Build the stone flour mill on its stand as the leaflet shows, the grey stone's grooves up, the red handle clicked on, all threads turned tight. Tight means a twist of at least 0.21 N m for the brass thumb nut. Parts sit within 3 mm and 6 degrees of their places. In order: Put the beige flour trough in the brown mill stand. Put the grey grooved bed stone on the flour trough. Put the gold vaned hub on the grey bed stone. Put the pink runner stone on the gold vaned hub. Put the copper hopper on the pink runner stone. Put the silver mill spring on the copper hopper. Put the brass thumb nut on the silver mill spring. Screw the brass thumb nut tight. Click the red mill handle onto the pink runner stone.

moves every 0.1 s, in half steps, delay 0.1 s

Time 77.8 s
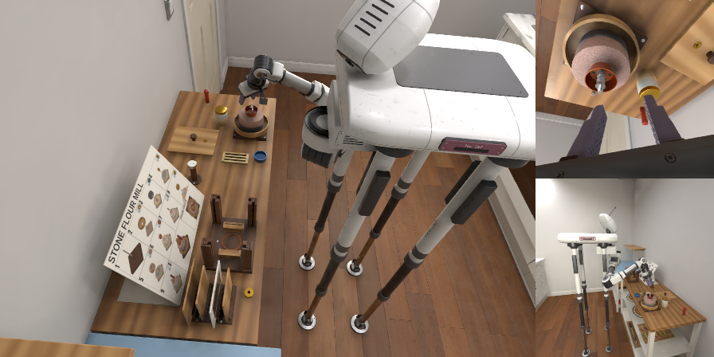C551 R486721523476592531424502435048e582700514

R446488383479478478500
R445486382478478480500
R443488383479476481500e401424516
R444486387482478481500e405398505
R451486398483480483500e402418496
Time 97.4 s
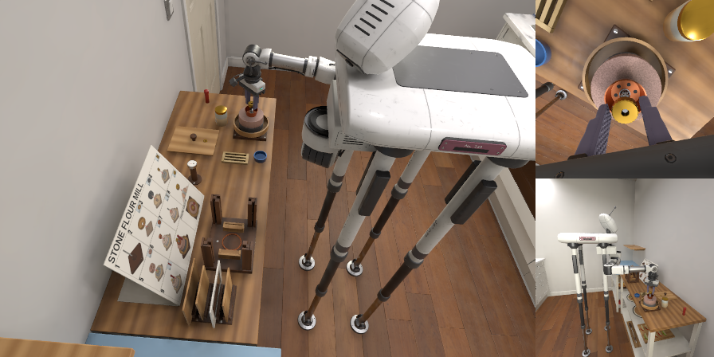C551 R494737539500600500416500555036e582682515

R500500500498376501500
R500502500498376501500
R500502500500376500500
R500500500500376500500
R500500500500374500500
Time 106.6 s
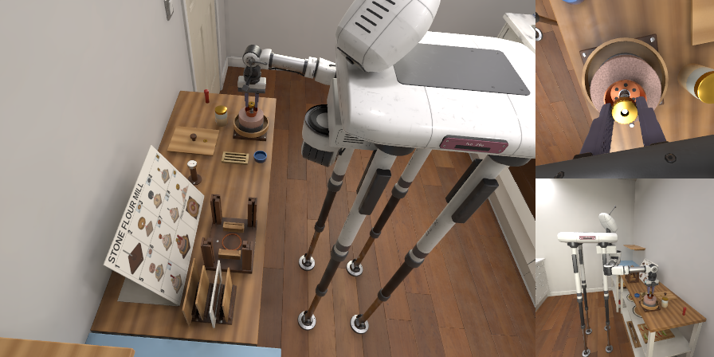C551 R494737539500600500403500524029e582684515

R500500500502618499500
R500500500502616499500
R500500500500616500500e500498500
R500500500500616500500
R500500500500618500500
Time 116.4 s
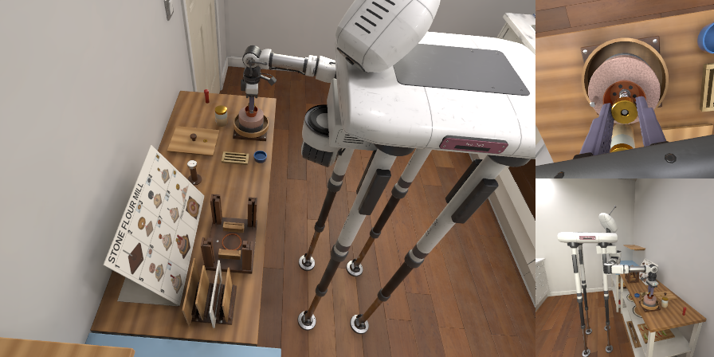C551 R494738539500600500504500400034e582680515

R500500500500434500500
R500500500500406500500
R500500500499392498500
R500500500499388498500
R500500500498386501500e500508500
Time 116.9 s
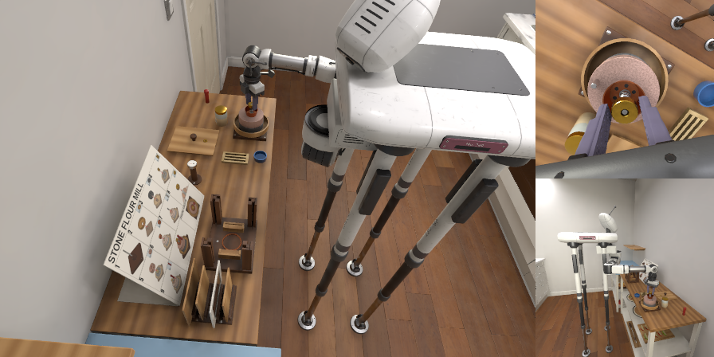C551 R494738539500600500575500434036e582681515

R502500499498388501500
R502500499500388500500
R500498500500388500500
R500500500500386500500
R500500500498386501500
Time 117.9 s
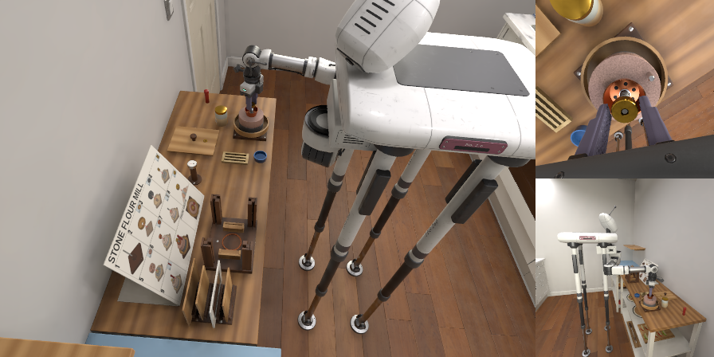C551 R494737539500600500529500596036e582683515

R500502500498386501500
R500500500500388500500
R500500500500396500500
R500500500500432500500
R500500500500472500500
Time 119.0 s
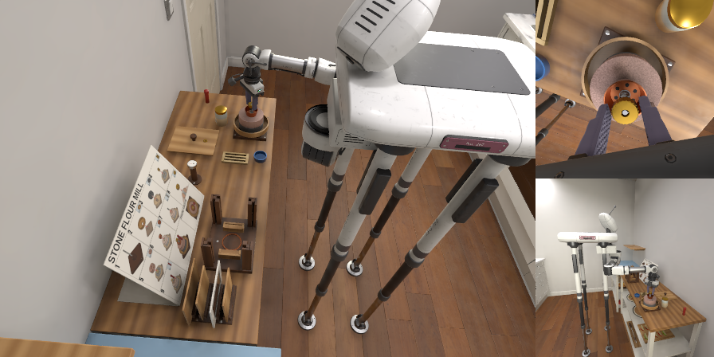C551 R494738539500600500443500582036e582683515

R500500500500560500500
R500500500500592500500
R500500500500610500500e500502500
R500500500500614500500
R500500500500614500500
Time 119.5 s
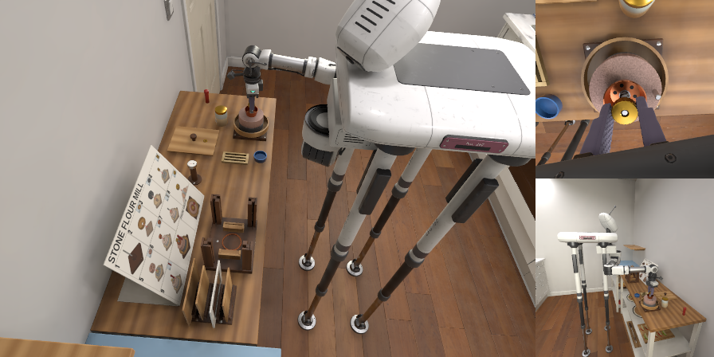C551 R494738539500600500509500600029e582683515

R502500499502614499500
R502500499502614499500e500500500
R502500499502614499500
R502500499502614499500
R502500499502614499500
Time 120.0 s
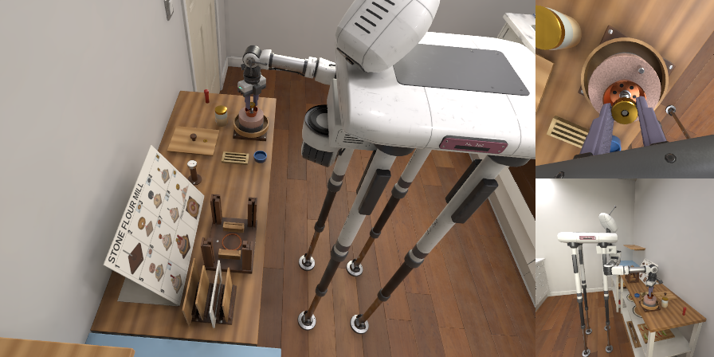C551 R494738539499600500589501546029e582683515

R502500499500614497500
R502500499500610497500e494502502
R498500501501474502500
hold
hold
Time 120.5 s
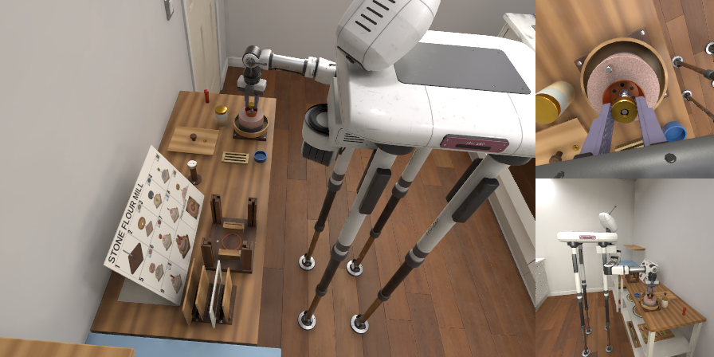C551 R494738539500600500599500486029e582683515

hold
hold
R501500502500506500500
R501500502500514500500
R501500502500520500500
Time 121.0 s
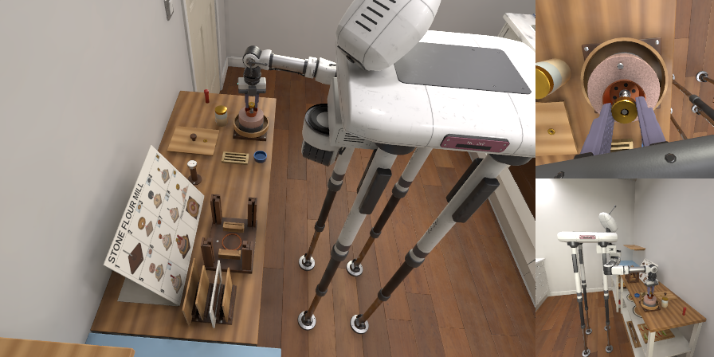C551 R494738539500600500600500507028e582683515

R500500503500522500500
R500500503500522500500
R500500503500522500500
R501500502500518500500
R501500502500512500500
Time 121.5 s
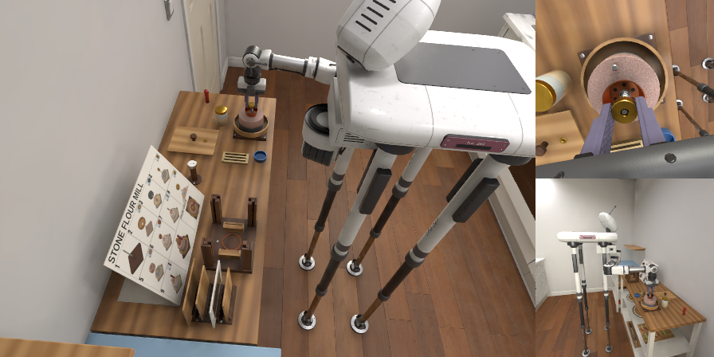C551 R494738539500600500600500491028e582683515

R501500502500510500500
R501500502500510500500
R501500502500510500500
R501500502500510500500
R500500500500500500500
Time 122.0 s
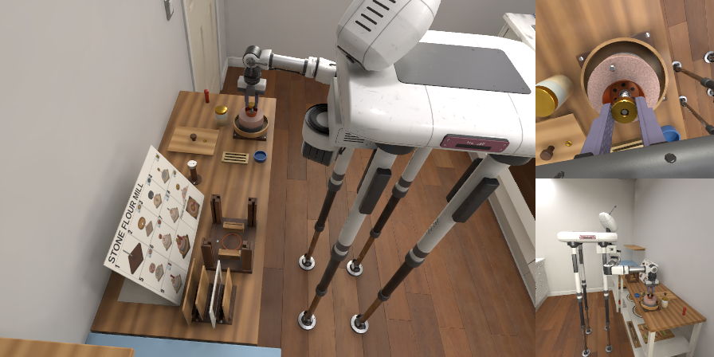C551 R494738539500600500599500485028e582682515

hold
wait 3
R500500500500498500516
hold
hold
hold
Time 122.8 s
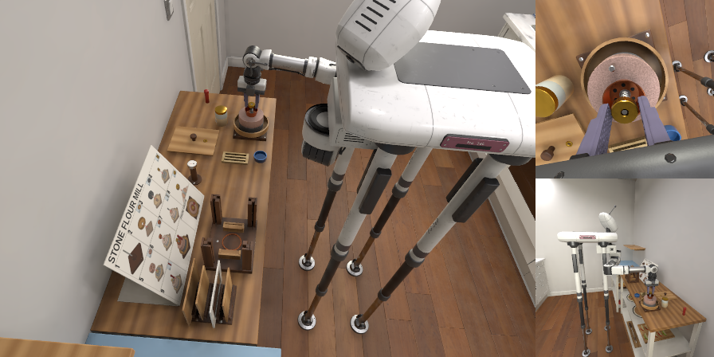C551 R494738539499600500599501485044e582682515

hold
R500488500
R498470501
R486452512500498500500
R468440527503496500500
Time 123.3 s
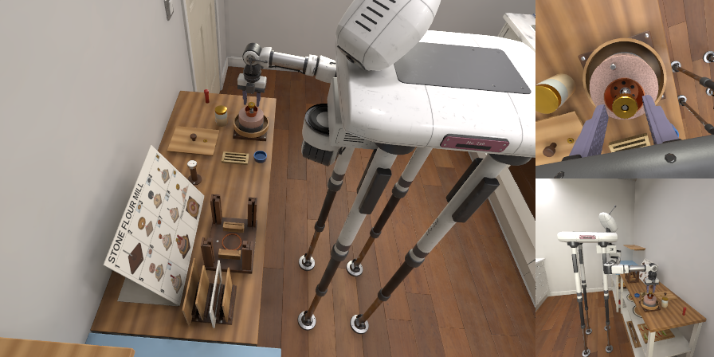C551 R493733540499600500599501486044e581680515

R443458548510486502500
R419494565519470505500
R407526576524462503500
R404538581524462503500
R402540582522466505500
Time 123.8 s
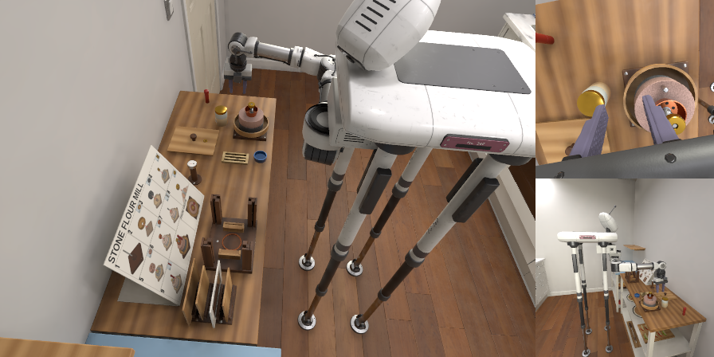C551 R473731556495599514599503509044e563678519

R401540581522468505500
R402540580522468505500
R402540580524466506500
R405538577522468505500
R413536571521470503500
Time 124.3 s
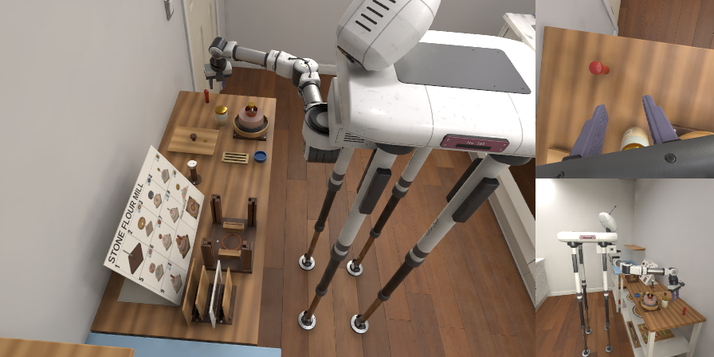C551 R451740574486595527594503535044e544682520

R430528556518476503500
R450522540513482502500
R471512524508490504500
R488506510
hold
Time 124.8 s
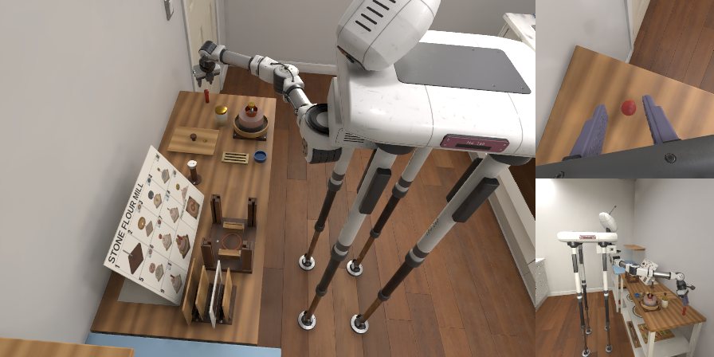C551 R437745584479591535587501550044e527687516

hold
R500504500500500500497
R498514501
R498528501
R500542500
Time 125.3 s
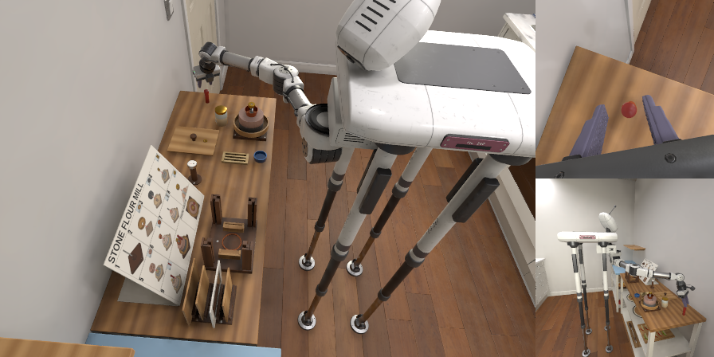C551 R437748585479591535587501550044e526689516

R501548502
R501544502
R500534500
R500518500
hold
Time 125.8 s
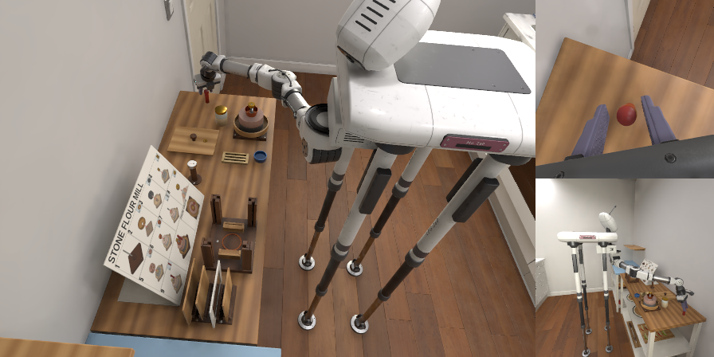C551 R437757585479591535587501550041e526693516

hold
hold
R500500500500500500460
hold
hold
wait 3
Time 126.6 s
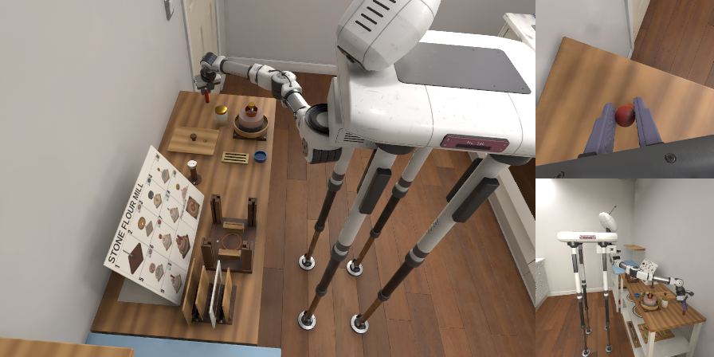C551 R437757585479591535587501550023e525693516

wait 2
R499500498e502510499
Re500526497
Re500536494
Re499538493
Re496536493
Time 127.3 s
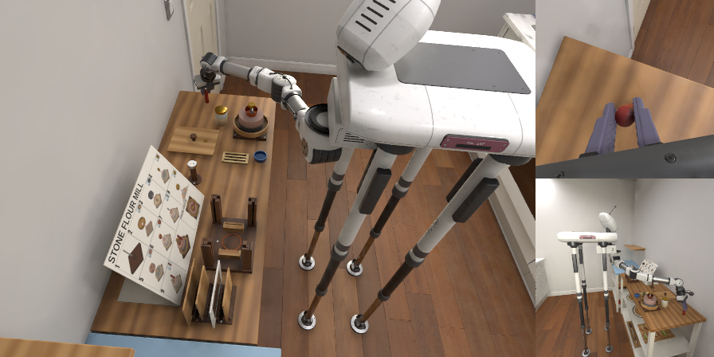C551 R437757585479591535587501550022e525700515

R498498501e494536490
R498490501e495526491
R500474500
R510450494
R528426484
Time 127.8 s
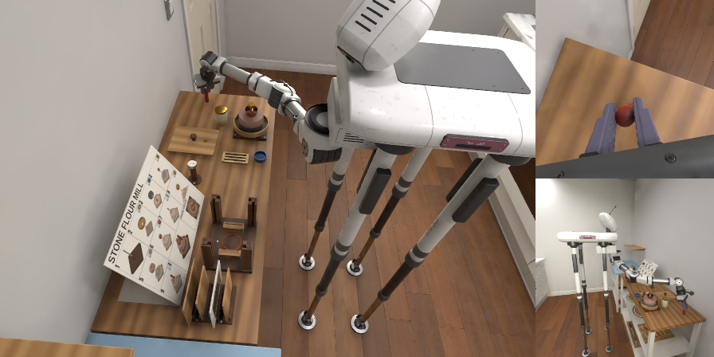C551 R437755585479591535587501550022e525704513

R554422468
R579432451500502500500
R597448439
R604458434499502498500
R605460432
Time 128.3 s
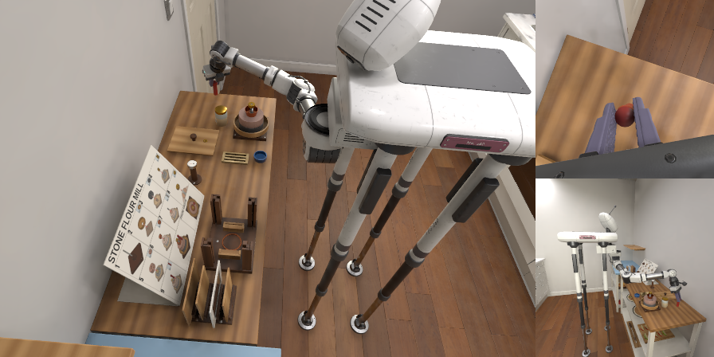C551 R455737574479591536587500549022e552704518

R605462432497502500500
R606462434497502500500e600518482
R605460432499502498500
R602462435499502498500
R596466440e590490474
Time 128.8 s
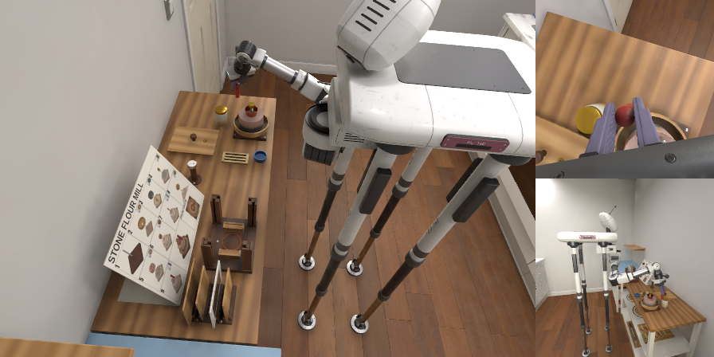C551 R479727559480591537588500548022e573707515

R577484451497502500500e579478476
R547510469e554488481
R521526485e525508487
R505518496499500498500e505506496
hold
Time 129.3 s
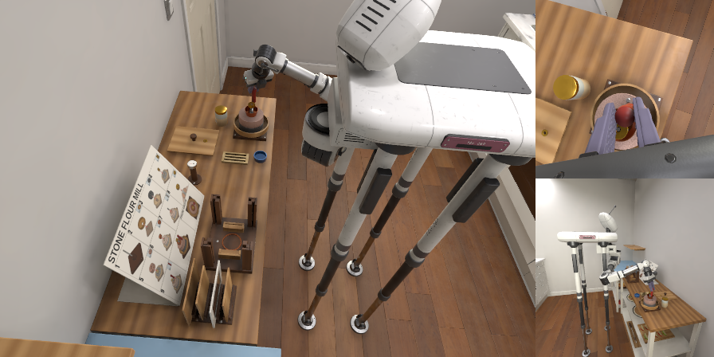C551 R495725549480591536589501547022e589706509

R500500500
hold
R498502501
R498504504
R495506507
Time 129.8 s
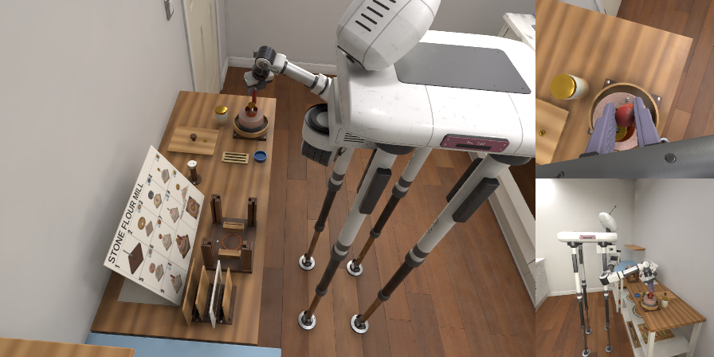C551 R495726549481591536589500547022e589706509

R494506508
R494508508
R496508508
R496508508
R495508507
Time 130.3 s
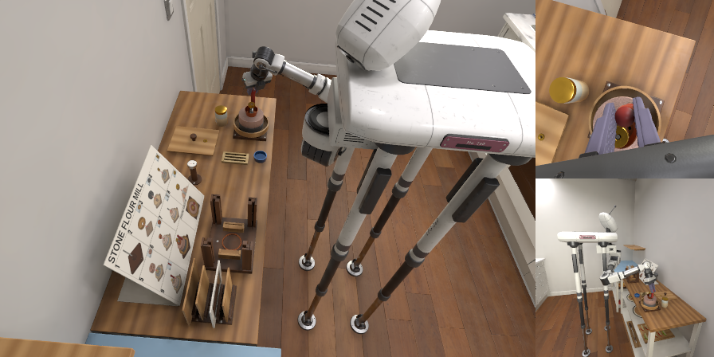C551 R494728551481591536588500547022e588706510

R497510505
R498510504
R498510501
R500512500
R500510500
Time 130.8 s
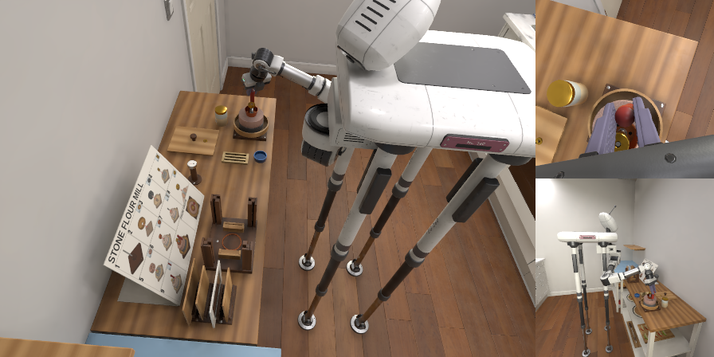C551 R493731552481591536589500547022e588707509

hold
R500500500
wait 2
R500508500
R500514500
R500518500
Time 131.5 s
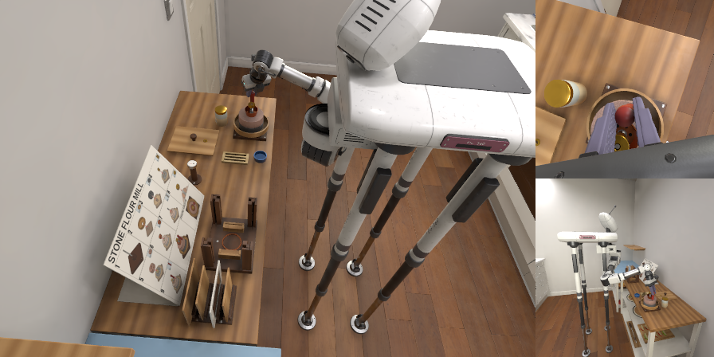C551 R493733552481591536589500547022e588708509

R500516500
R500514500
R500512500
R500514500
R500520500
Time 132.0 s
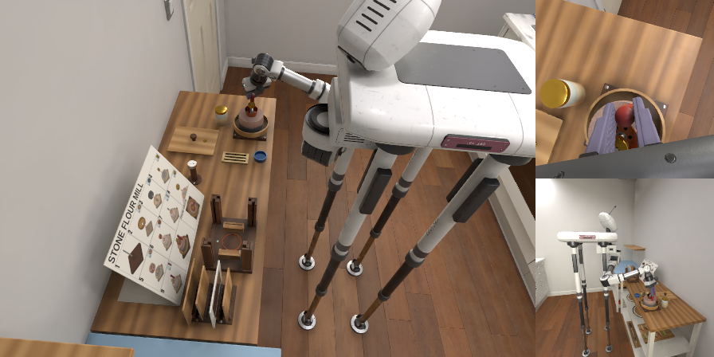C551 R493735552480591537589500547022e588710508

R500524500
R498526501
R497528500
R497532500
hold
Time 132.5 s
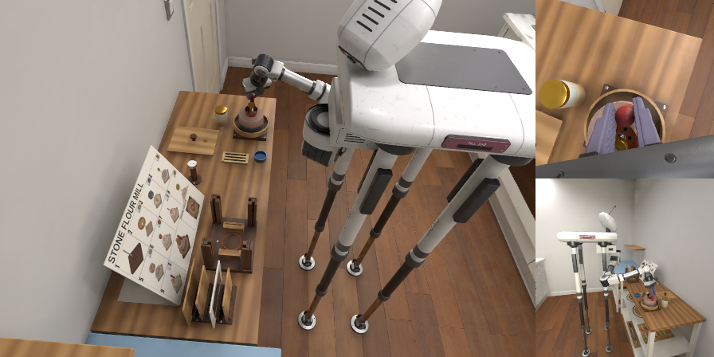C551 R493735552480590538589500546022e589710508

hold
hold
R497520500
R497510500
R499504498
R499498498
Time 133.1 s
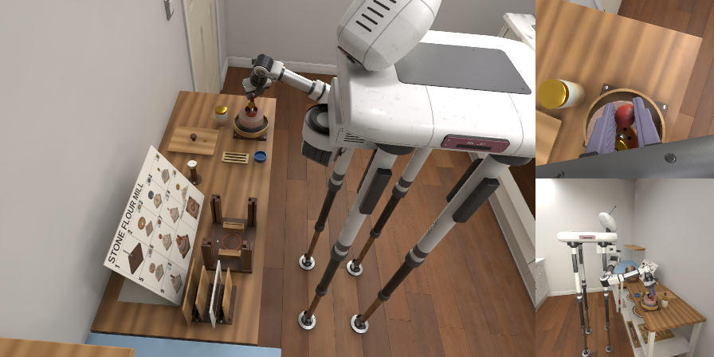C551 R493736552481591537589500546022e589710508

hold
R497496500
hold
hold
R500500500
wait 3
R500500500500500500529
hold
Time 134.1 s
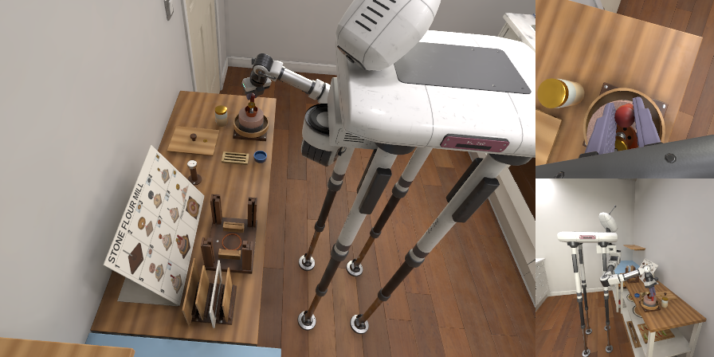C551 R493736552481591536589500546022e589710508

hold
hold
hold
hold
hold
Re492524496
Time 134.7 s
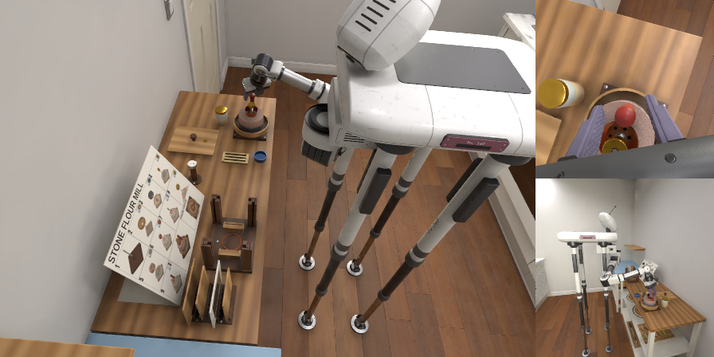C551 R493736552481591536589500546051e589710508

Re484540493
R497500500e478546492
R498488501e485524497
R500472500
R500448500e501456517
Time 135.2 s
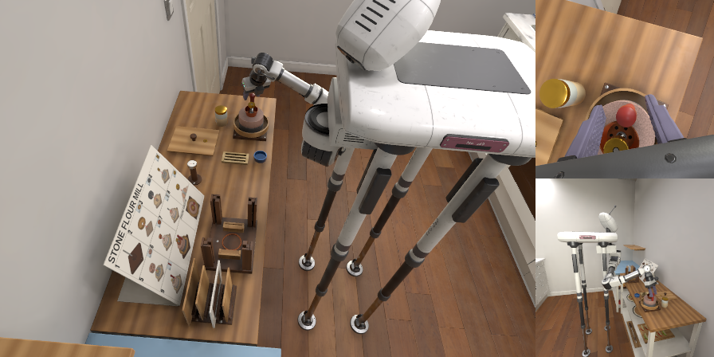C551 R493733552481591536589500546051e585716508

R500428500e508428522
R510418487e517418517
R524416467e524434506
R536432449e527468495
R539456441e519514489
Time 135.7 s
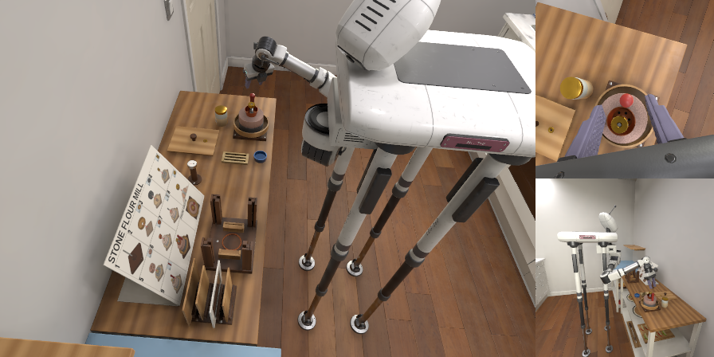C551 R497714546481591536589500546051e589701511

R534478448e505542488
R527488461e502538490
R515494477e499518496
hold
hold
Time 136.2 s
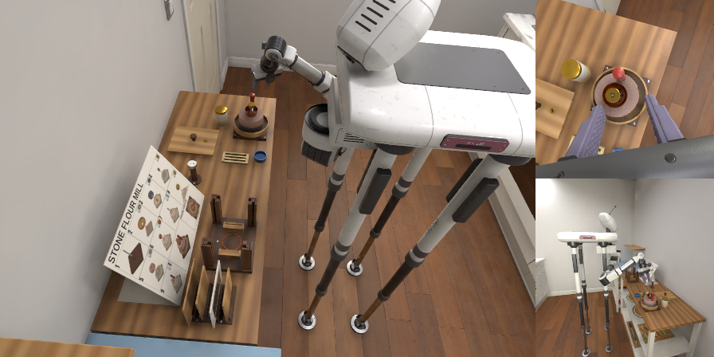C551 R503710538481591536589500546051e590707509

hold
hold
hold
hold
hold
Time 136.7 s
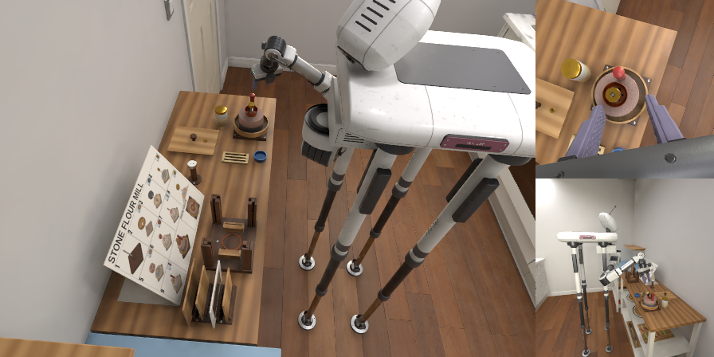C551 R503710538481591536589500546051e590707509

hold
hold
hold
hold
hold
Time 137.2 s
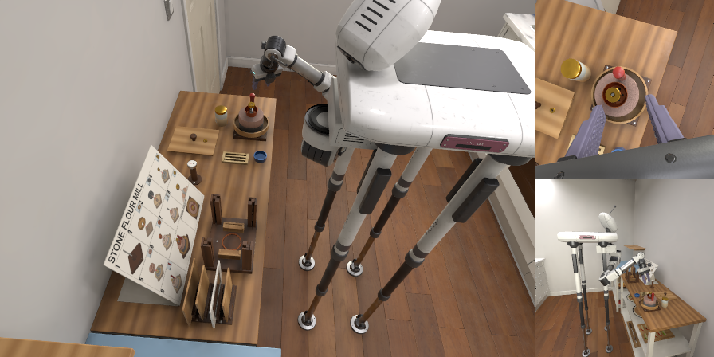C551 R503710538481591536589500546051e590707509

done
